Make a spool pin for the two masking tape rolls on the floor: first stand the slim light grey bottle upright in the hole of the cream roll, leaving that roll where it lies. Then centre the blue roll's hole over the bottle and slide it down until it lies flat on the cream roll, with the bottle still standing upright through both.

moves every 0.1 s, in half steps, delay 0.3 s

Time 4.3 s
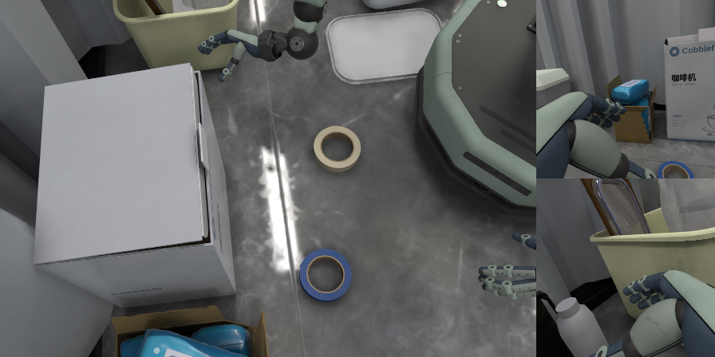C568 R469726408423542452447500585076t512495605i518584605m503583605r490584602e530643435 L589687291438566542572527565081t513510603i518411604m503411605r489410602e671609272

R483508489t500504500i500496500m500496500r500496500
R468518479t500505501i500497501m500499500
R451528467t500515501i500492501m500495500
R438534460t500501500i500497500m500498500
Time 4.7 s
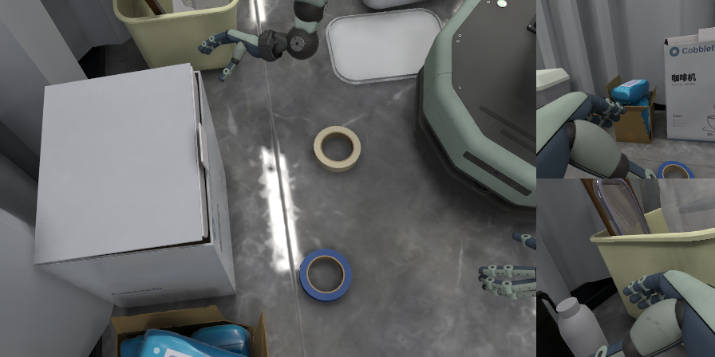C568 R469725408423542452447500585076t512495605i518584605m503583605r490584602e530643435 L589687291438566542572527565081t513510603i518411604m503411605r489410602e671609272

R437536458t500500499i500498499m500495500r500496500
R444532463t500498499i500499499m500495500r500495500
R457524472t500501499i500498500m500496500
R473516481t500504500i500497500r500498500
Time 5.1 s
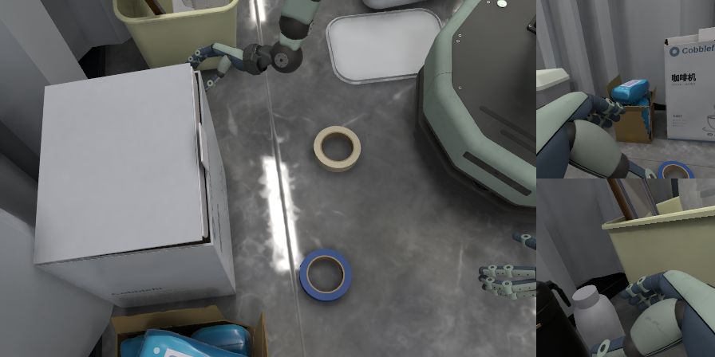C568 R459731401423542452447500585060t513505606i518576606m503579605r490581602e530650427 L589687291438566542572527565081t513510603i518411604m503411605r489410602e671609272

R487506490t500513500i500491500m500496500
R495500496t500502500i500499500m500499500
Rt500497500i500502500m500501500
hold
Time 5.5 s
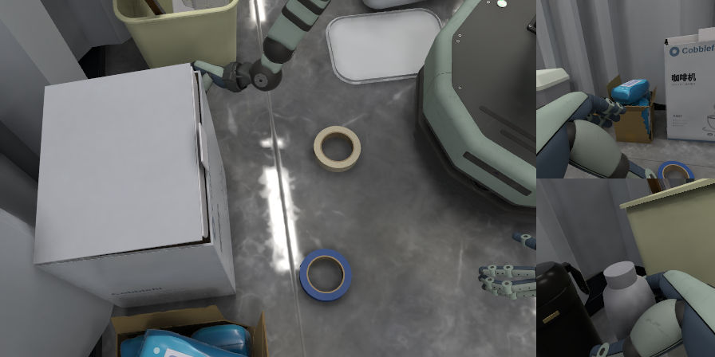C568 R450737396423542452447500585058t513504605i518575605m503575605r490576602e533660417 L589687291438566542572527565081t513510603i518411604m503411605r489410602e671609272

Rt500501500i500498500m500498500r500498500
Ri500495500m500495500r500495500
Rm500495500r500495500
Rt500503500i500495500m500495500r500495500
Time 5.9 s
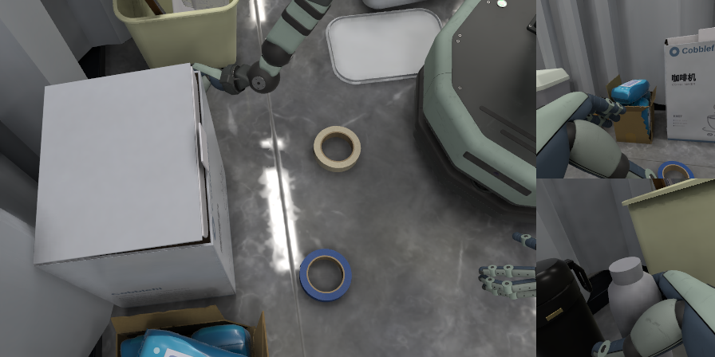C568 R449738395423542452447500585056t513506605i518574605m503574605r490576602e533660416 L589687291438566542572527565081t513510603i518411604m503411605r489410602e671609272

Rt500503500i500495500m500495500r500495500
Rt500503500i500495500m500495500r500495500
Rt500504500i500495500m500495500r500495500
Rt500504500i500495500m500495500r500495500
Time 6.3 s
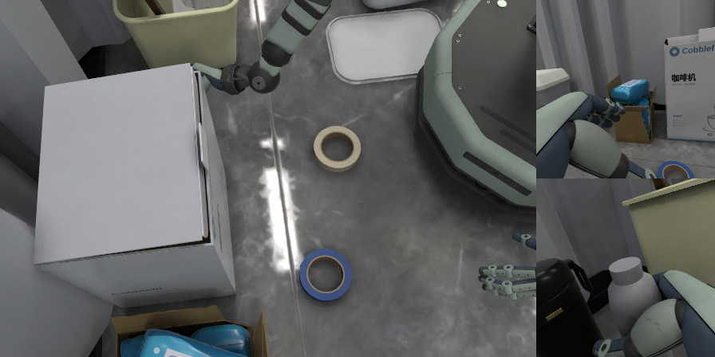C568 R449737395423542452447500585047t513509605i518568605m504569605r490570602e533660416 L589687291438566542572527565081t513510603i518411604m503411605r489410602e671609272

Rt500504500i500495500m500495500r500495500
Rt500504500i500495500m500495500r500495500
Rt500505500i500495500m500495500r500495500
Rt500505500i500495500m500495500r500495500
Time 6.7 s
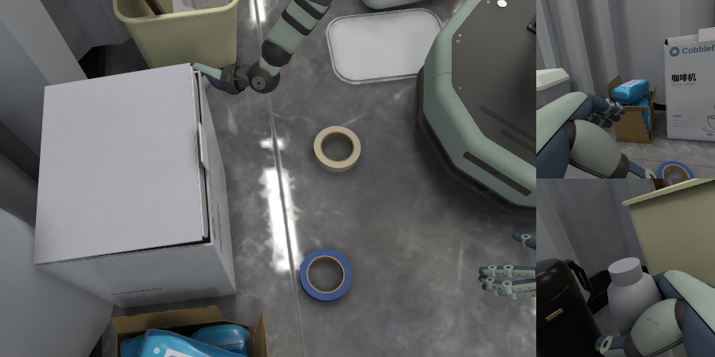C568 R449737395423542452447500585037t513513605i518562605m504562605r490564602e533660416 L589687291438566542572527565081t513510603i518411604m503411605r489410602e671609272

Rt500500499i500495500m500495500r500500499
Ri500501500m500495500r500501499
Ri500501500m500495500
Rm500495500
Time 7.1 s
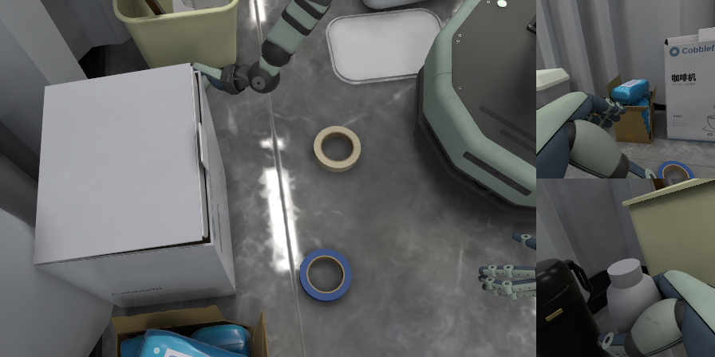C568 R449737395423542452447500585027t513517605i518556606m504556605r490560603e533660416 L589687291438566542572527565081t513510603i518411604m503411605r489410602e671609272

Rm500495500
Rt500500501m500494500
Rm500494500
Rt500508500i500495499m500498499
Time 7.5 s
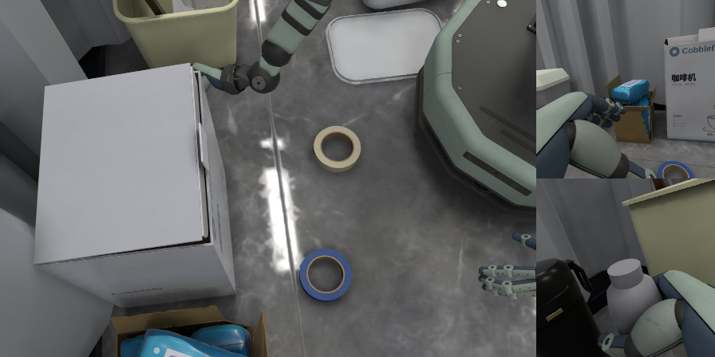C568 R449737395423542452447500585025t513516604i518556606m504550606r490561602e533660416 L589687291438566542572527565081t513510603i518411604m503411605r489410602e671609272

Rt502521495i500489496m500496496r500498500
Rt503531489i499484494m500492494r500497500
Rt503529489i499486495m501490495r500496500
Rt502524491m501490495r500495499
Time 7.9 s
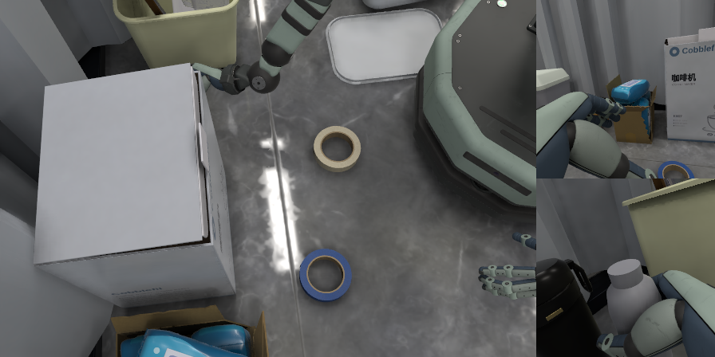C568 R449738395423542452447500585023t513516605i518555605m503547607r490561602e533660416 L589687291438566542572527565081t513510603i518411604m503411605r489410602e671609272

Rt501521493r500495499
Rm500492496
hold
R502494501t502524491i500491497m500493497
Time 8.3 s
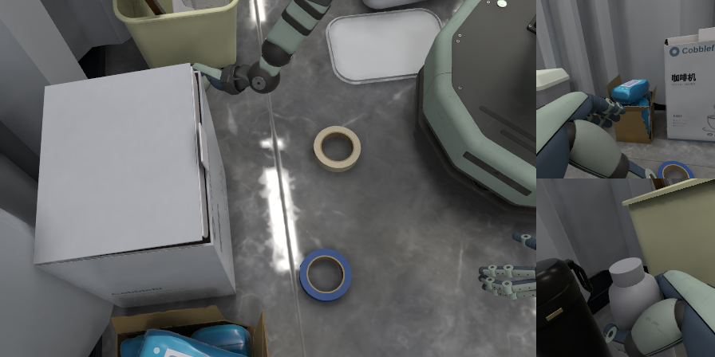C568 R449738395423542452447500585009t514525602i517549603m504545604r490558602e533660416 L589687291438566542572527565081t513510603i518411604m503411605r489410602e671609272

R502476501
R505452498500498500500
R524432493499490502500e476434555
R550428488499480502500e480428565
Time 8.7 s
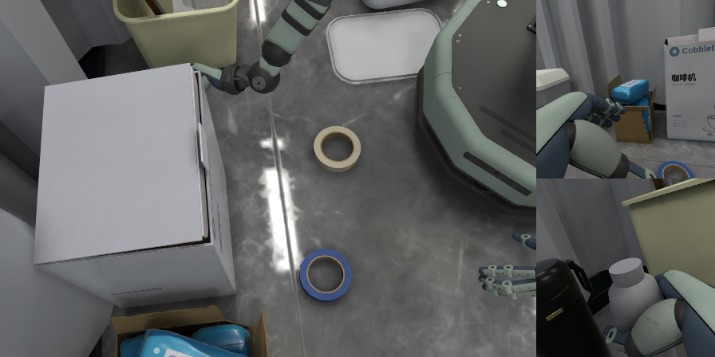C568 R449737395423542452447500585010t513524602i517548603m504544604r489556602e533660416 L589687291438566542572527565081t513510603i518411604m503411605r489410602e671609272

R568442486499470502500t504523492i500492498m500494497r500496499e489440554
R576464483497464501500e497464535
R580482482497460503500
R583490481497460503500
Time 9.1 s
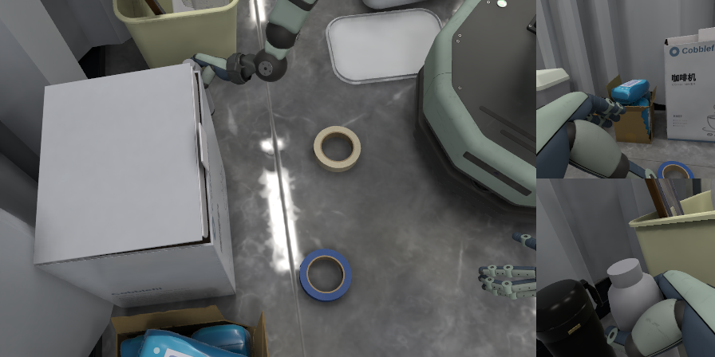C568 R454726393426542447442500581009t512524602i517548602m504544603r489556601e529648426 L589687291438566542572527565081t513510603i518411604m503411605r489410602e671609272

R581494481497460503500
R579496480497460503500
R581498481497458503500
R581496481495460502500
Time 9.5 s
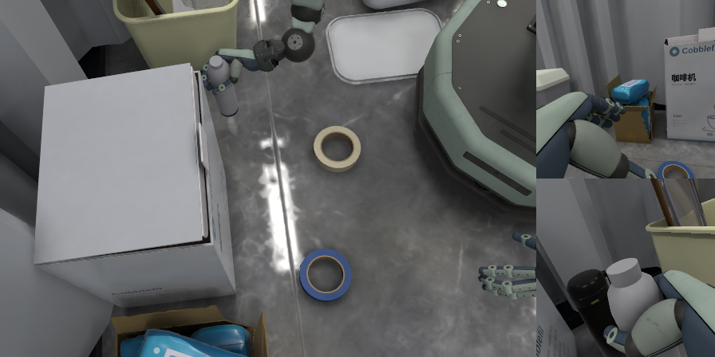C568 R471721389442540429423500563009t512524602i518549603m503544603r489554601e529643431 L589687291438566542572527565081t513510603i518411604m503411605r489410602e671609272

R580496482496460500500e511520511
R579496480496460500500e513516522
R579496480497460501500e514514525
R580498478496460500500e514512525
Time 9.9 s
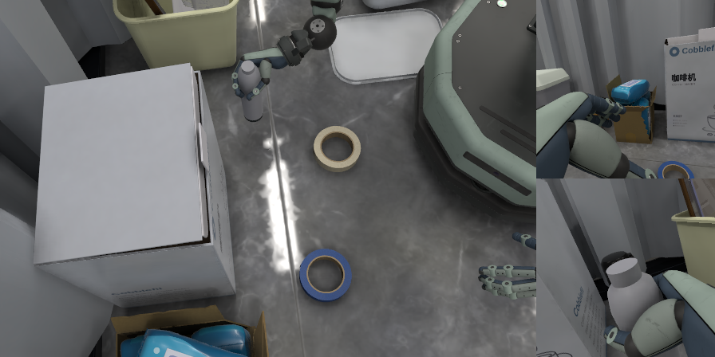C568 R488721385463538415408500539009t512524602i518549603m503544603r489554601e529646430 L589687291438566542572527565081t513510603i518411604m503411605r489410602e671609272

R576496481496460500500e514510525
R579498480496460500500e511506522
R579496480496460500500m500495498r501496499e509504516
R580498478496460499500e507502516
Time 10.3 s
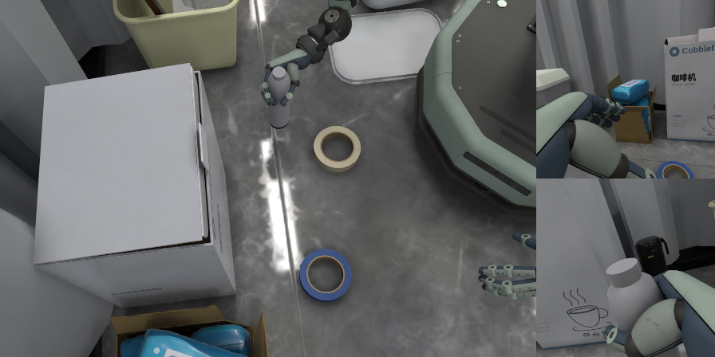C568 R505720380489535407401500512009t512524602i518549603m503543603r489554601e532649435 L589687291438566542572527565081t513510603i518411604m503411605r489410602e671609272

R580498478498462499500e508500518
R582500477498464499500e510504519
R582506477498470499500e512512513
R575514480498480499500e514522508
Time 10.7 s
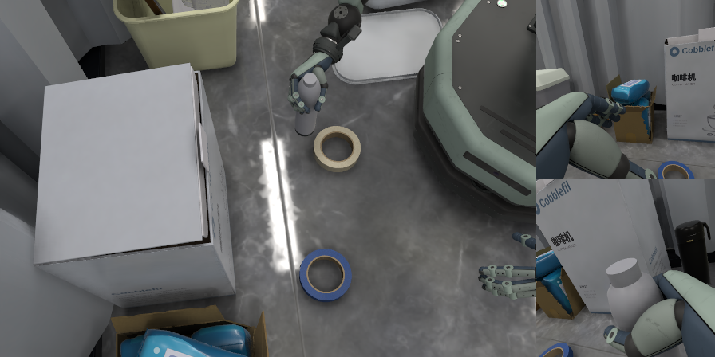C568 R523720376515532407401500484009t512524602i518549603m503544603r490553601e534650438 L589687291438566542572527565081t513510603i518411604m503411605r489410602e671609272

R553522487e516528502
R528526494500496500500e515528500
R510518497e511518500
hold
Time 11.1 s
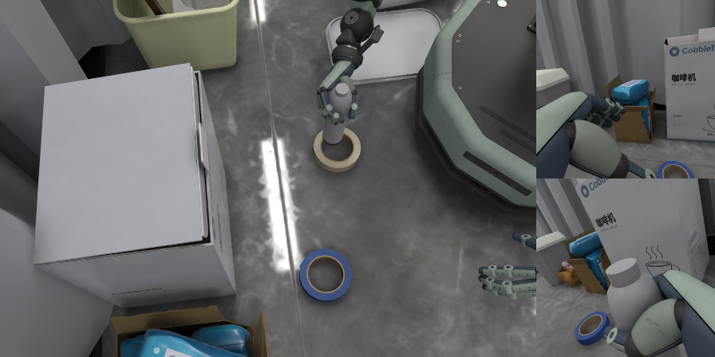C568 R540722371534531411407500464009t512524602i518549603m503544603r490553601e536653441 L589687291438566542572527565081t513510603i518411604m503411605r489410602e671609272

R500498500
Rr500496498
hold
hold
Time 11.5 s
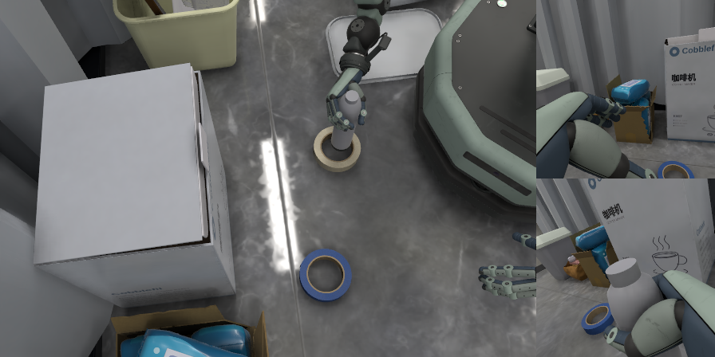C568 R543725370536531412407500462009t512524602i518549603m503544603r490553601e539657441 L589687291438566542572527565081t513510603i518411604m503411605r489410602e671609272

hold
R499498502
hold
hold
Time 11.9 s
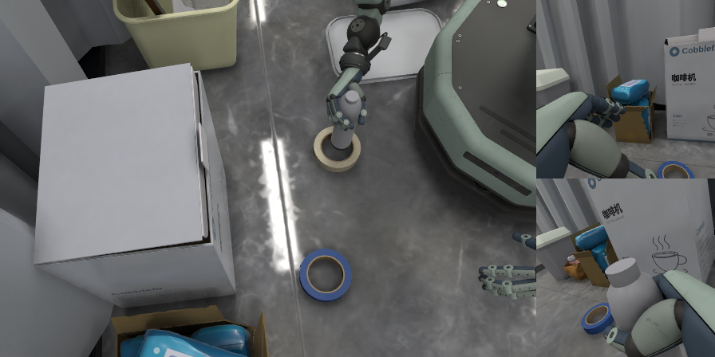C568 R543725370536531412407500463009t512524602i518549603m503543603r490553601e539657441 L589687291438566542572527565081t513510603i518411604m503411605r489410602e671609272

hold
R499510497
R497522492501500503500
R498532493e515526495
R500534496501500503500e518528498
R500532500e518526498
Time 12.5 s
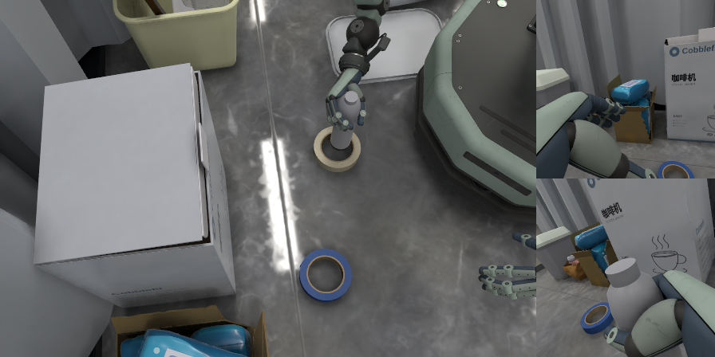C568 R543727370536531412407500462009t512524602i518549603m503543603r490553601e539657441 L589687291438566542572527565081t513510603i518411604m503411605r489410602e671609272

R500526500502500501500e514522497
R500518500t505524491i499492498m501496498e512516498
R500512500e508510501
R500506500
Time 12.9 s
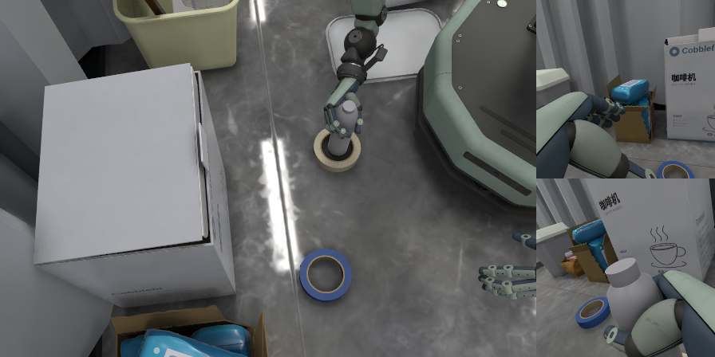C568 R543734369535532412407499462009t512524602i518549603m503543603r490553601e542663440 L589687291438566542572527565081t513510603i518411604m503411605r489410602e671609272

hold
Rt503523492m500496499
hold
hold
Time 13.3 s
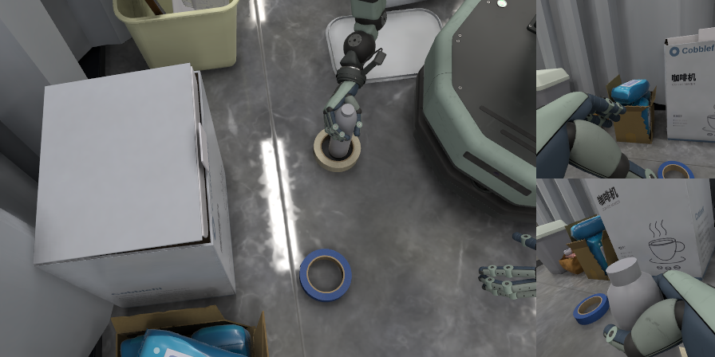C568 R543736369535532412407499462009t513525602i517550604m504543603r490553601e544666440 L589687291438566542572527565081t513510603i518411604m503411605r489410602e671609272

R500500500
R500502500
R500498500
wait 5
Rt501520494i500491498
Rt501517496i501498500m501498499
Rt498499504i501519502m500514503r500503500
Rt499472502i501543495m499541500r499522501
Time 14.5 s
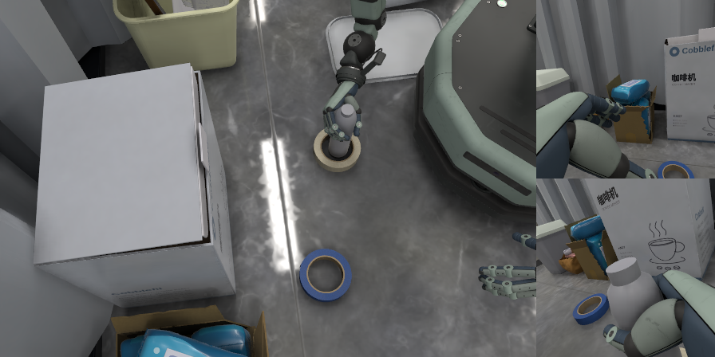C568 R543736369535532412407499462010t513525602i517550604m503543604r490552600e544666440 L589687291438566542572527565081t513510603i518411604m503411605r489410602e671609272

Rt502452491i501548488m500556492r498540497
Rt500456487i500534487m500550484r500548489
Rt500473487r501535487
Rt500487490i500509494
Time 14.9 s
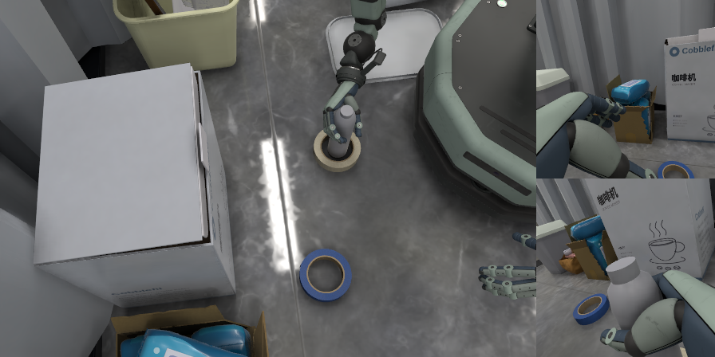C568 R543736369535532412407499462037t512516606i518572605m503560607r489560601e544666440 L589687291438566542572527565081t513510603i518411604m503411605r489410602e671609272

Ri500506496r500507495
R502498501
R501482503
R498460506t500500499
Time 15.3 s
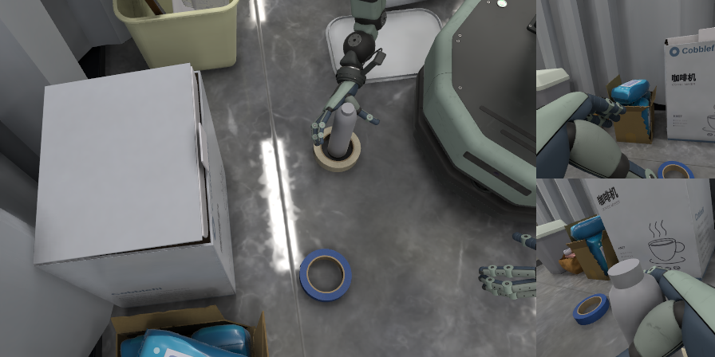C568 R543736369535533412407499462081t512472592i518606592m503610592r489608590e544666440 L589687291438566542572527565081t513510603i518411604m503411605r489410602e671609272

R494430509
R495408513
R492394503504504501500
R489394485507506503500
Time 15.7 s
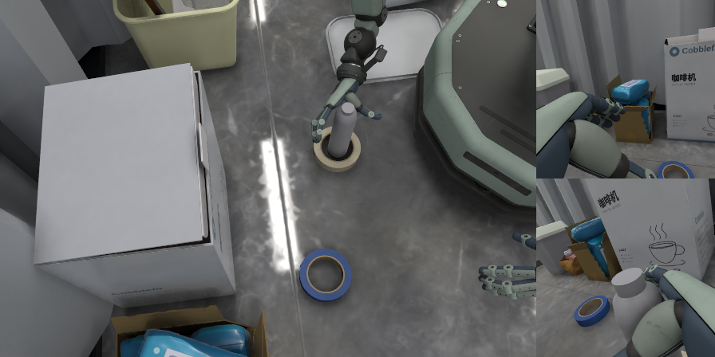C568 R542733369535533412407499463081t513469589i518610590m503610591r489611588e542662441 L589687291438566542572527565081t513510603i518411604m503411605r489410602e671609272

R488418450513508505500
R486450417519512507500
R486492400520514508500
R487522398523514507500e488548450
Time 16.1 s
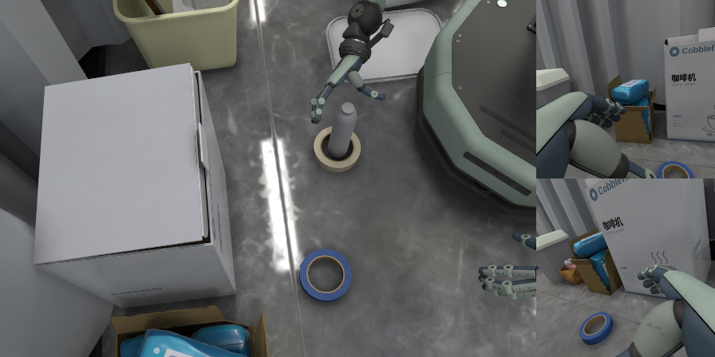C568 R541713370532536412406499465081t513469589i518610590m503610591r489611588e537644449 L589687291438566542572527565081t513510603i518411604m503411605r489410602e671609272

R487548402523514507500
R488562411523514507500
R488572416524514505500
R490576423524514505500
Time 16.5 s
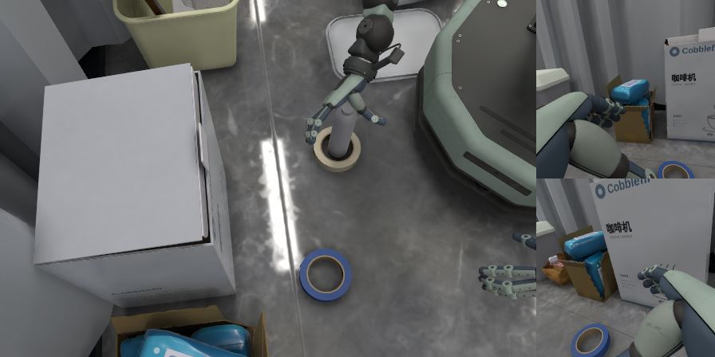C568 R537709351523549416404499473081t513469589i518610590m503610591r489611588e534644444 L589687291438566542572527565081t513510603i518411604m503411605r489410602e671609272

R491582425524514505500e517562414
R491584430524516505500e525560415
R492586432523516503500e531556416
R492586434523514503500e538554414
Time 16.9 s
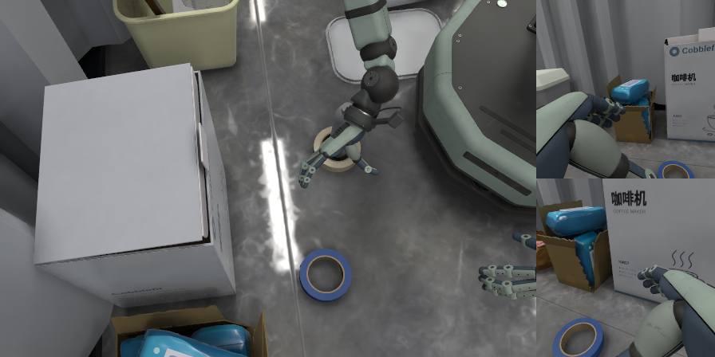C568 R534725333513563424402499483081t513469589i518610590m503610591r489611588e534658427 L589687291438566542572527565081t513510603i518411604m503411605r489410602e671609273

R493580441519512501500
R494570450514508501500
R495554464508504501500
R495538474504502501500
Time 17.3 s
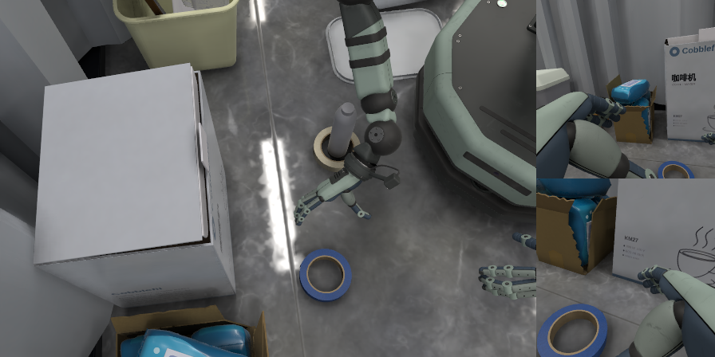C568 R532743319504575434400499493081t513469589i518610590m503610591r489611588e540670409 L589687291438566542571527565081t513510603i518411604m503411605r489410602e671609272

R497520486
hold
hold
hold
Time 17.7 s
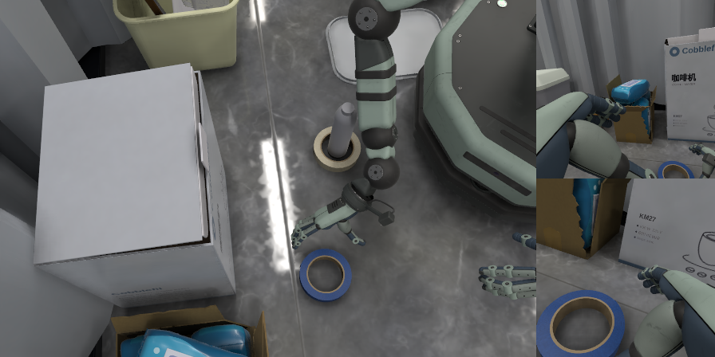C568 R531756311501580439400499497081t513469589i518610590m503610591r489611588e547676397 L589687291438566542572527565081t513510603i518411604m503411605r489410602e671609272

R501508487
R500518474
R500528461
R500532461
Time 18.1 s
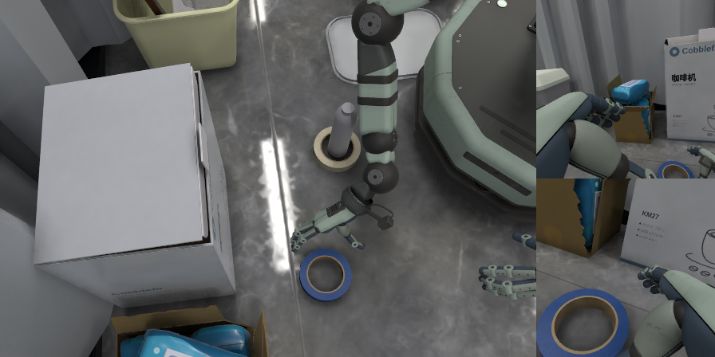C568 R531757310501580439400498497081t513469589i518610590m503610591r489611588e548677396 L589687291438566542572527565081t513510603i518411604m503411605r489410602e671609272

R503534467
R501534477
R501528486
R501518492
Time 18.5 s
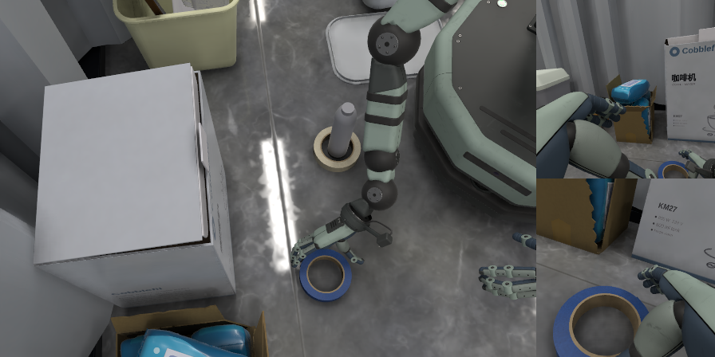C568 R531763302501580439400499497081t513469589i518610590m503610591r489611588e555679387 L589687291438566542571527565081t513510603i518411604m503411605r489410602e671609272

hold
hold
hold
Ri500496503m500496503r500496503
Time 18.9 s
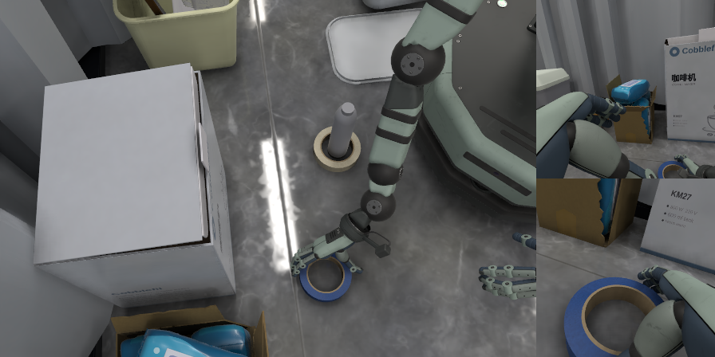C568 R531768299501580439400499497081t513469589i518610590m503610591r489611588e565682378 L589687291438566542571527565081t513510603i518411604m503411605r489410602e671609272

Ri500495504m500495504r500494504
Ri500495504m500495504r500494504
Ri500496504m500495504r500495504
Ri500496504m500495504r500496503
Ri500495504m500495504r500496503
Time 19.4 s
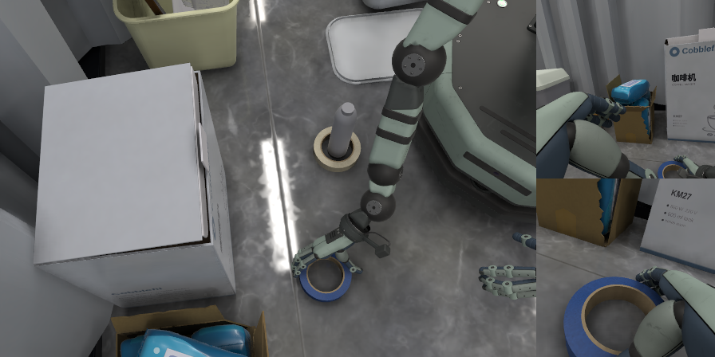C568 R531768299501580440400499497081t513469589i518606593m503607594r489606591e566682378 L589687291438566542571527565081t513510603i518411604m503411605r489410602e671609272

Ri500497502m500495504r500496503
Ri500498501m500495504r500496503
Rt499504503i500494503m500498500r500494504
Rt499512509i499488505m500495500
Rt500521513i499482507m500492501
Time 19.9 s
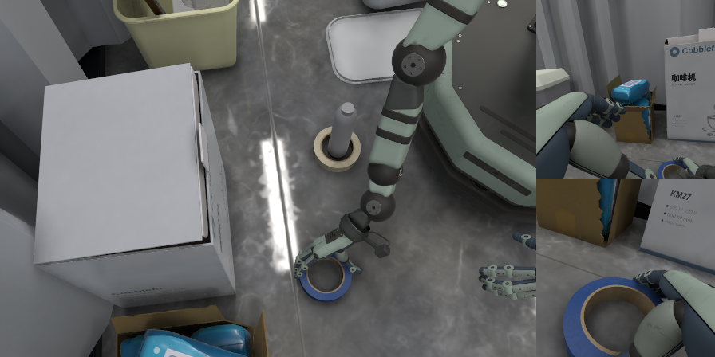C568 R530768299500580440400498497081t513469589i518602597m503600600r489600596e566682378 L589687291438566542571527565081t513510603i518411604m503411605r489410602e671609272

Rt500520511i499483506m500492502
Ri500481506m500489503r500495502
Rt498519508i500480507r500492504
Rt497519507i499479506m500489503
Rm501488503r499492502
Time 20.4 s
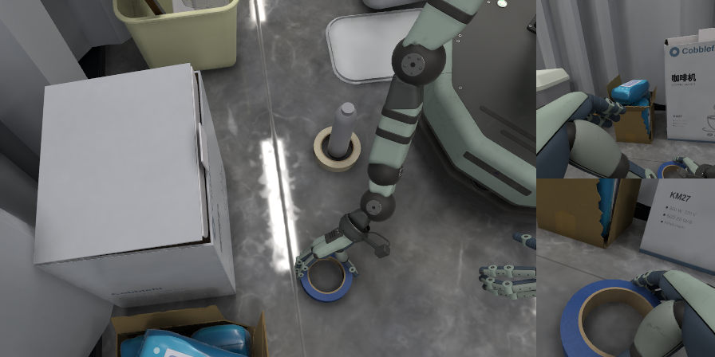C568 R530768299500580439400498497081t515476596i518598599m503597600r490597599e566682378 L589687291438566542571527565081t513510603i518411604m503411605r489410602e671609272

Rt496519506i499477506r499490503
R504498500
R504484500t496519506m500487502r500492502
R502464501501500498500
R496438500t496518506i500476507m501486503r500492502e437482544
